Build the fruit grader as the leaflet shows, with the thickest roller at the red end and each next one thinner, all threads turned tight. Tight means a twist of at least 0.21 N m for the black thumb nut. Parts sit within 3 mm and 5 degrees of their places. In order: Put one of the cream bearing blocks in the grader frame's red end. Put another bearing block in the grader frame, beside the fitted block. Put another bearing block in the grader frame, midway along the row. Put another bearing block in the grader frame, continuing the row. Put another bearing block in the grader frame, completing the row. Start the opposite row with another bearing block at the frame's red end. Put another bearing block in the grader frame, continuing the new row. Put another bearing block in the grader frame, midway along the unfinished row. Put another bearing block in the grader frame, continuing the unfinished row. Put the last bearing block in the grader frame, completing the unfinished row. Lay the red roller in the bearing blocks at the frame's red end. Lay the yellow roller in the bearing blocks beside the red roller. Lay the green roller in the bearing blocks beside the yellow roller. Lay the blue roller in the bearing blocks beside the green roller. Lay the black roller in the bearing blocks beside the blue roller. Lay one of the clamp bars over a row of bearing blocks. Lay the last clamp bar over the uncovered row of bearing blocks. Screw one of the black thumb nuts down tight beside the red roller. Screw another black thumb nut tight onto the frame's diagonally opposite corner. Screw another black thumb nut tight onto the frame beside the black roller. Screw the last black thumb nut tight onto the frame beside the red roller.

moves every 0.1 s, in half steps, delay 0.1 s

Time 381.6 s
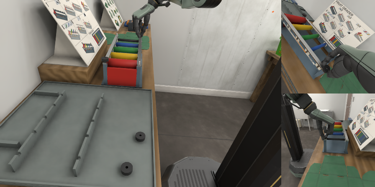C534 R503569513500600500406500467001t503541649i537570650m509553585r487549575e566508451

Rt513509498i494490496
Rt513510497i493490495
Rt513511496i492490495
Rt513512496i492489495
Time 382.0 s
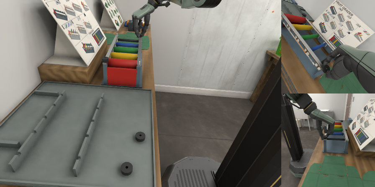C534 R502569513500600500406500467006t509537650i532572650m509553585r487549575e566508451

Rt512513496i494488496
Rt510514496i496487496
Rt504500500i497501500
Rt502498500i499503500
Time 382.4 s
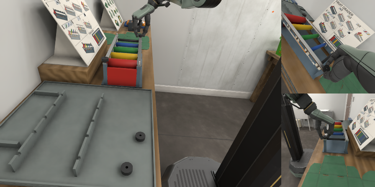C534 R503569514500600500406500467011t518534649i522575650m509553585r487549575e566508451

Rt501496500i500505500
Rt498497500i503503500
Rt491500500i509500500
Rt485505500i514495500
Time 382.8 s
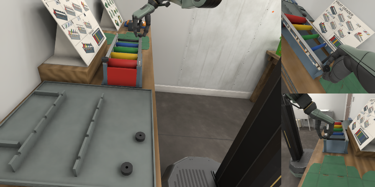C534 R503569513500600500406500467017t519531649i522580650m509553585r487549575e566508450

Rt484509500i514492500
R500500500t491510499i509492499
Rt501511499i501490498
Rt509513499i494488497
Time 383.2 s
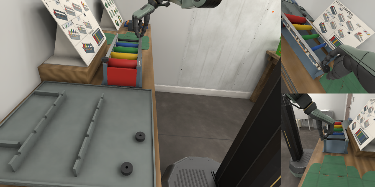C534 R503569513500600500406500467006t501538649i538573650m509553585r487549575e566508450

Rt511512499i492487497
Rt512507500i494491498
hold
Rt513508499i494491496
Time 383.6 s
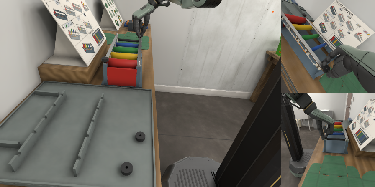C534 R503569513500600500406500467000t504542649i535569650m509553585r487549575e566508451

Rt513509498i493491496
Rt514509497i493491495
Rt514511496i493490495
Rt514512496i494489495
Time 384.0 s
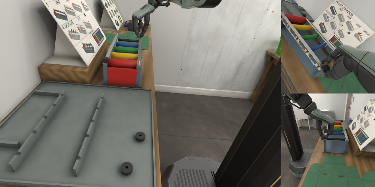C534 R503569513500600500406500467006t509537650i530572651m509553585r487549575e566508451

Rt513514496i495488496
Ri497488496
Rt503499500i497503500
Rt501497499i499505500
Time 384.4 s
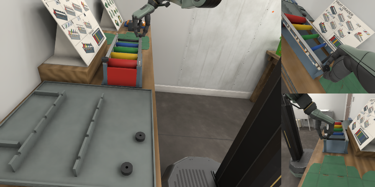C534 R503569513500600500406500467011t518534649i522575650m509553585r487549575e566508451

Rt500497499i501505500
Rt494499500i506502500
Rt487503500i512497500
Rt484507500i516493500
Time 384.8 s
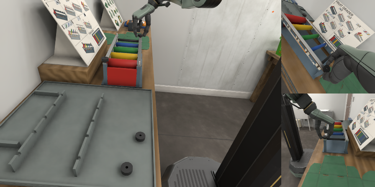C534 R503569513500600500406500467017t517531649i523580650m509553585r487549575e566508451

Rt488509500i512491500
Rt497510500i504491499
Rt506512500i496488498
Rt511514498i492487496
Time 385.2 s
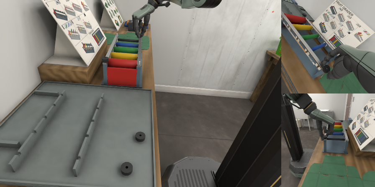C534 R503569513500600500406500467004t501539649i539571650m509553585r487549575e566508451

Rt512508500i493490497
Rt512508499
Rt513508499i495491496
Rt513509498i494491496
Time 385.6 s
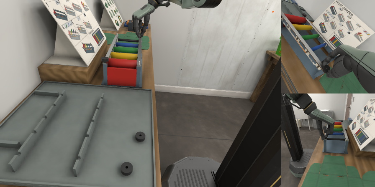C534 R503569513500600500406500467001t504541649i535570650m509553585r487549575e566508451

Rt514509497i493491495
Rt514510497i492490496
Rt515512497i493489496
Rt514514496i494488496
